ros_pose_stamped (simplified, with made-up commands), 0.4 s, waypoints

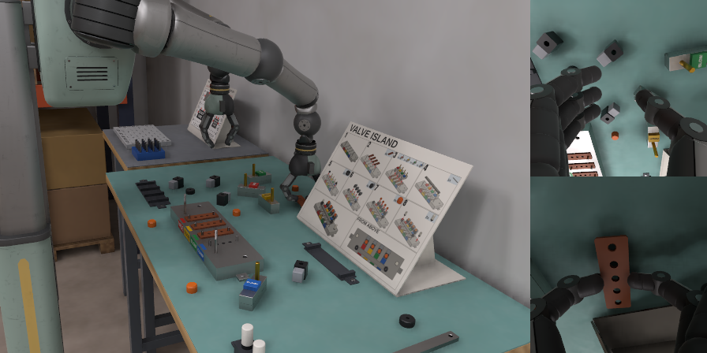R 621 -7 17, 0 -1 -100, 99 -17 0, 22, tips 0 -23 129, 23 95 136, 0 16 131, -23 94 137. L 447 230 154, 0 0 -100, 99 -17 0, 35, tips 0 27 145, 23 -26 147, 0 -25 147, -23 -26 147. Base. Camera -54 -1141 534, 41 85 -32, 90 -42 4
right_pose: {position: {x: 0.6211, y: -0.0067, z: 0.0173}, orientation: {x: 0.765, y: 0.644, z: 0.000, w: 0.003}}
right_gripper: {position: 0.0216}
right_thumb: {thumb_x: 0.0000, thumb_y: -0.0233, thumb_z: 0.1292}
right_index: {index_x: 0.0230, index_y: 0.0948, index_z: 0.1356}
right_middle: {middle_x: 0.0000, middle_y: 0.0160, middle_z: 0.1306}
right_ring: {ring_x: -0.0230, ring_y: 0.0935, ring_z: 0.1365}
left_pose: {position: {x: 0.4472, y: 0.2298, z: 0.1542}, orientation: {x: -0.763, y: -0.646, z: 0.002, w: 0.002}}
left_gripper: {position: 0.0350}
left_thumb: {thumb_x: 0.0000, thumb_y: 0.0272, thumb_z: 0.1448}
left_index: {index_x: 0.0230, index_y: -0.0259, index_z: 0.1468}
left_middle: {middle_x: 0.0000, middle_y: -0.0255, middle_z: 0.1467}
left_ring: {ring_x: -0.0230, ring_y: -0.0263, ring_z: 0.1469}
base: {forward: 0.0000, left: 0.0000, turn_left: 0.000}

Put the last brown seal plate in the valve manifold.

right_pose: {position: {x: 0.5896, y: -0.0141, z: 0.0797}, orientation: {x: 0.626, y: 0.780, z: 0.000, w: 0.000}}
right_gripper: {position: 0.0070}
right_thumb: {thumb_x: 0.0000, thumb_y: -0.0211, thumb_z: 0.1285}
right_index: {index_x: 0.0230, index_y: 0.0911, index_z: 0.1379}
right_middle: {middle_x: 0.0000, middle_y: 0.0119, middle_z: 0.1286}
right_ring: {ring_x: -0.0230, ring_y: 0.0910, ring_z: 0.1376}
left_pose: {position: {x: 0.4471, y: 0.2297, z: 0.1543}, orientation: {x: -0.763, y: -0.646, z: 0.001, w: 0.003}}
left_gripper: {position: 0.0353}
left_thumb: {thumb_x: 0.0000, thumb_y: 0.0271, thumb_z: 0.1449}
left_index: {index_x: 0.0230, index_y: -0.0261, index_z: 0.1469}
left_middle: {middle_x: 0.0000, middle_y: -0.0257, middle_z: 0.1468}
left_ring: {ring_x: -0.0230, ring_y: -0.0259, ring_z: 0.1469}
base: {forward: 0.0002, left: -0.0001, turn_left: 0.000}
